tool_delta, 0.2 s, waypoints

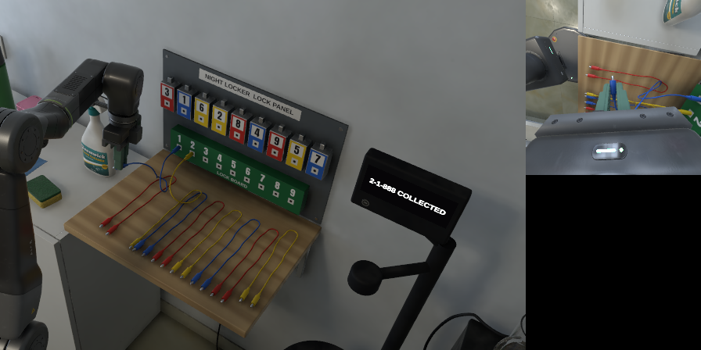R -254 847 993, -8 99 -9, 26 11 96, 10. Base. Camera 1858, 8 65 76, 99 -12 0

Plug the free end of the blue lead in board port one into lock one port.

R478543457468502584490 B500500500
